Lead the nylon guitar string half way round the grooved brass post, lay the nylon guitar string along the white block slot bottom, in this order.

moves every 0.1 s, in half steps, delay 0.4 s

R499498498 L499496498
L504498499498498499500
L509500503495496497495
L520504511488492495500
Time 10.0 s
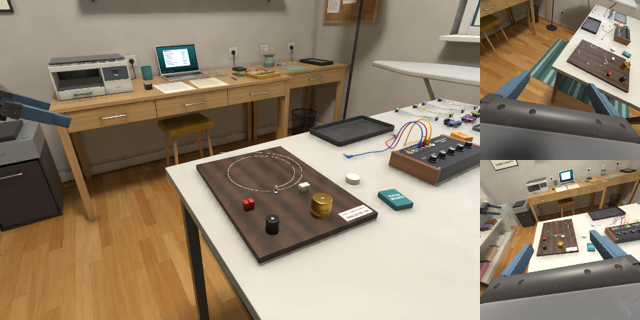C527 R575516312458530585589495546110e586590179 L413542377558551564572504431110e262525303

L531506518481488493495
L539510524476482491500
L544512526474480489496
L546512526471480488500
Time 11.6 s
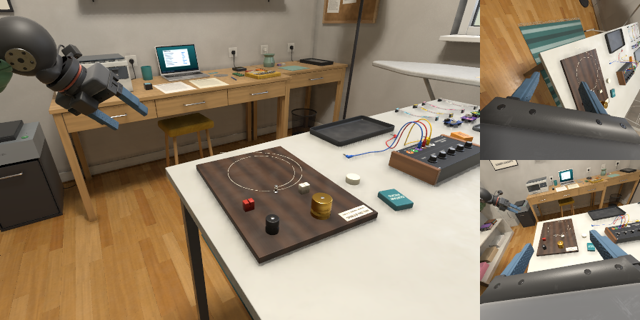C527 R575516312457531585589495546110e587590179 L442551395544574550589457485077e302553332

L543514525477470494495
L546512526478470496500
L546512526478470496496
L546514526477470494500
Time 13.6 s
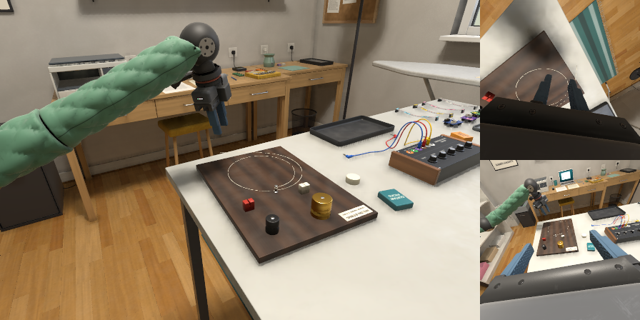C527 R575516311457531585589495546110e587590179 L489569422514597517533479592033e379559348

L534534517487464506497
L534532517489466505500
L534532515489468505500
L529526514490472503500
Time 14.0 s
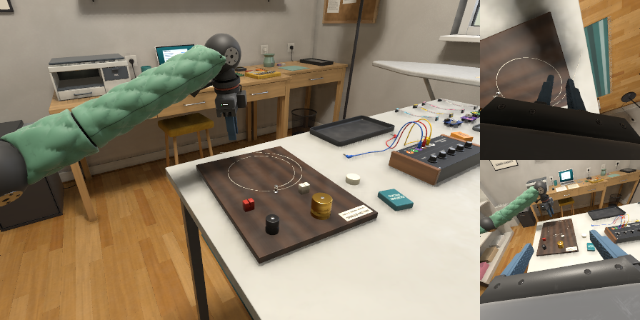C527 R575516311457531585589495546110e587590179 L497576426507599511509488599025e393556347

L522520510492478502500
L510514505496486501500
L502506501498494501497
L499502498500498500497
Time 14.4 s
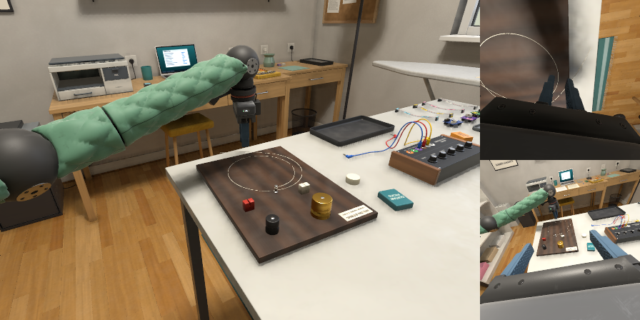C527 R575516311457531585589495546110e587590179 L504584430501600503485498599022e408552345

L499498498502500499497
hold
L498496499500500500500
R498496499
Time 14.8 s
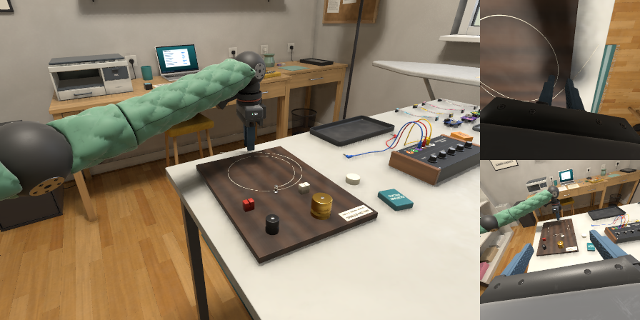C527 R575516311457530585589495546110e587590179 L507587431500600499476501597022e416548344

hold
hold
hold
L497500497
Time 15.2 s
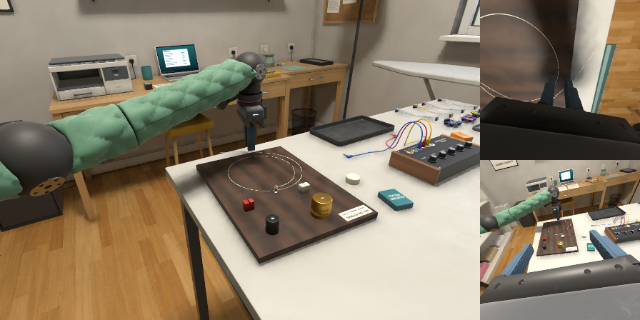C527 R575516311457530585589495546110e587590179 L507587431500600500476500597019e416548344

L496504495
L496508495
L497508497
L499506496
L498506494
L498506494
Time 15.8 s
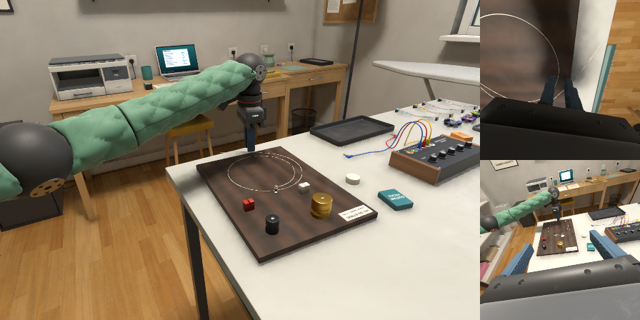C527 R575516311457530585589495546110e587590179 L507588431500600500476500597019e416549344

L496508495
L497508497
L497508497
L496508495
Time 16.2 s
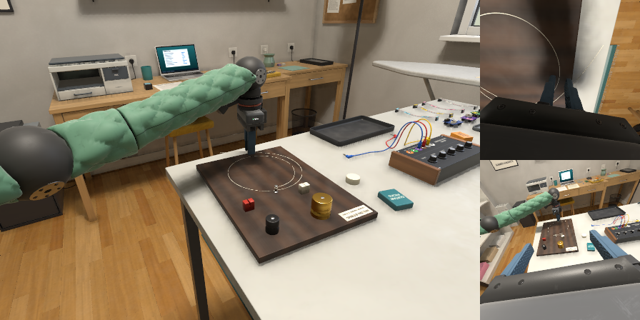C527 R575516311457530585589495546110e587590179 L507590431500600500476500597019e416550343

L496506495
L497504497
L498502499
L497502497
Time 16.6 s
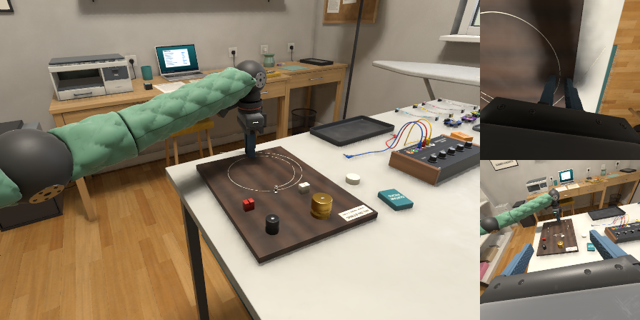C527 R575516311457530585589495546110e587590179 L507592430500600500476500597019e416551343

L497502497
L497496497
hold
hold
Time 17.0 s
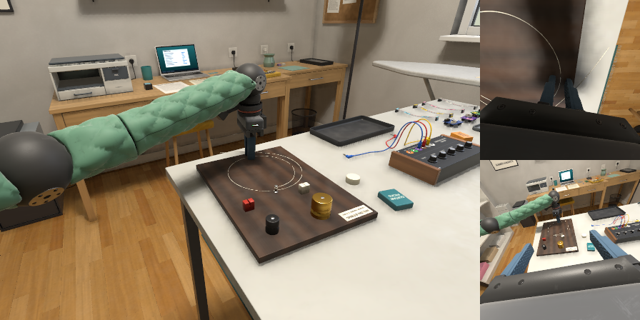C527 R575516311457530585589495546110e587590179 L507594430500600500476500597019e416552343

hold
hold
hold
L498498499
L498500499500500500481
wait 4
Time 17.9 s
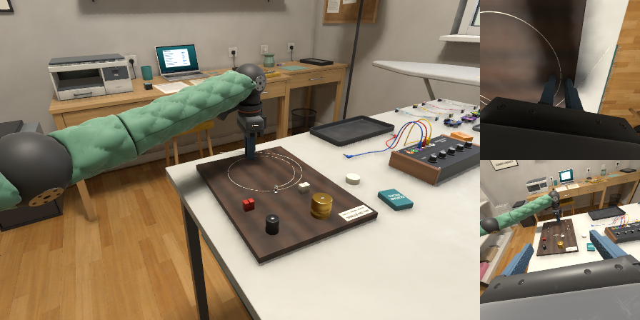C527 R575516311457530585589495546110e587590179 L507594430500600500476500597019e415552343

hold
hold
hold
hold
hold
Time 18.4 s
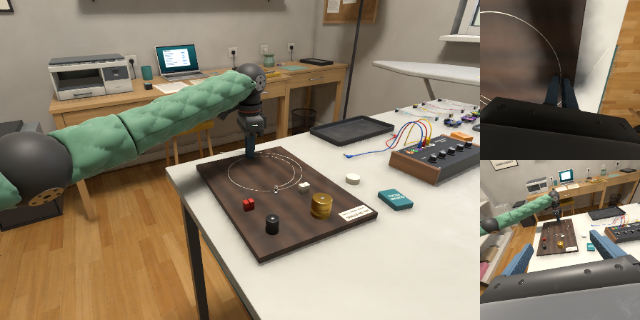C527 R575516311457530585589495546110e587590179 L507594430500600500476500597001e416552343

L497494497
L497486497501502498500
L499468496505506496500
L503448495510508493500
L509426495515514489500
L511418496521518487500
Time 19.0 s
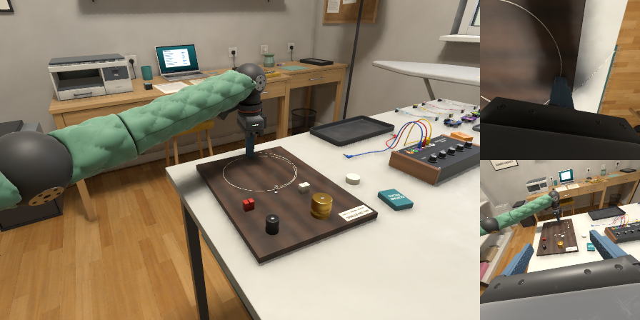C527 R575516311457530585589495546110e587590179 L507593430500600500476500597000e416552343

L519416500526524488500
L528420502526526488500
L535428504524528491500
L541430504524528491500
